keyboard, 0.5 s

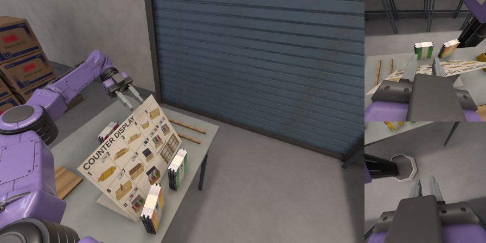R 369 265 162, -36 91 22, 52 0 85, 22. L -173 379 510, 67 50 -55, -67 8 -74, 37. Base. Head 26 43. Camera 700, 0 68 74, 100 0 0

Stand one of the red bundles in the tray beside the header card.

B -44 0 0.1
